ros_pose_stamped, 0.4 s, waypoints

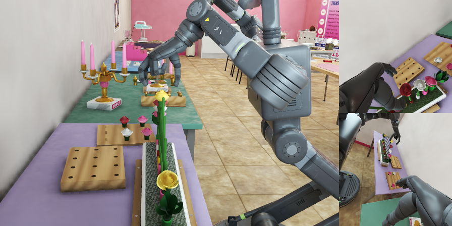R 290 -329 397, 0 0 -100, 50 86 0, 96, tips 15 -12 123, 21 106 124, 4 106 125, -13 107 122, -28 104 102. L 436 279 298, 3 -8 -100, -100 -5 -3, 75, tips 15 -2 124, 24 -91 125, 6 -92 125, -10 -40 66, -21 -39 60. Base. Camera 385 1259 501, 2 -96 -29, -100 -3 3
right_pose: {position: {x: 0.2898, y: -0.3287, z: 0.3971}, orientation: {x: 0.261, y: 0.965, z: -0.001, w: 0.001}}
right_gripper: {position: 0.0960}
right_thumb: {thumb_x: 0.0149, thumb_y: -0.0120, thumb_z: 0.1231}
right_index: {index_x: 0.0211, index_y: 0.1056, index_z: 0.1242}
right_middle: {middle_x: 0.0040, middle_y: 0.1063, middle_z: 0.1253}
right_ring: {ring_x: -0.0125, ring_y: 0.1067, ring_z: 0.1216}
right_little: {little_x: -0.0282, little_y: 0.1044, little_z: 0.1022}
left_pose: {position: {x: 0.4364, y: 0.2795, z: 0.2977}, orientation: {x: 0.724, y: -0.688, z: 0.039, w: 0.018}}
left_gripper: {position: 0.0749}
left_thumb: {thumb_x: 0.0149, thumb_y: -0.0017, thumb_z: 0.1240}
left_index: {index_x: 0.0239, index_y: -0.0914, index_z: 0.1254}
left_middle: {middle_x: 0.0062, middle_y: -0.0918, middle_z: 0.1253}
left_ring: {ring_x: -0.0097, ring_y: -0.0401, ring_z: 0.0659}
left_little: {little_x: -0.0214, little_y: -0.0393, little_z: 0.0597}
base: {forward: 0.0000, left: 0.0000, turn_left: 0.000}

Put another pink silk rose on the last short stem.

right_pose: {position: {x: 0.2902, y: -0.3294, z: 0.3966}, orientation: {x: 0.261, y: 0.965, z: -0.001, w: 0.000}}
left_pose: {position: {x: 0.4635, y: 0.1360, z: 0.2580}, orientation: {x: 0.660, y: -0.750, z: -0.006, w: -0.052}}
left_gripper: {position: 0.0750}
left_index: {index_x: 0.0239, index_y: -0.0920, index_z: 0.1253}
left_middle: {middle_x: 0.0062, middle_y: -0.0923, middle_z: 0.1253}
left_ring: {ring_x: -0.0097, ring_y: -0.0401, ring_z: 0.0655}
left_little: {little_x: -0.0212, little_y: -0.0393, little_z: 0.0597}
base: {forward: 0.0000, left: 0.0001, turn_left: 0.000}
